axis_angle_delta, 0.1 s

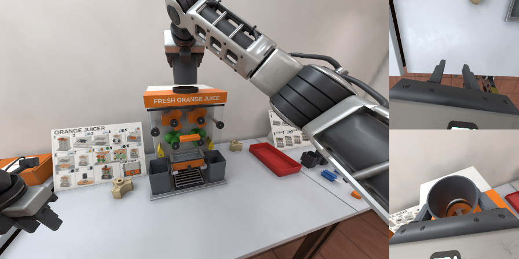R 658 -21 558, 88 0 -47, 0 -100 1, 86. L 353 340 192, 15 0 -99, 0 -100 0, 42. Base. Camera 132 -8 538, 90 -8 -42, -9 -100 0

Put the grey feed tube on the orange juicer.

right position: -0.1 0.0 -0.6; rotation: 0.40 0.92 0.00 1.6; gripper: 8.3
left position: 0.0 0.0 0.0
base: 0.0 0.0 0.0
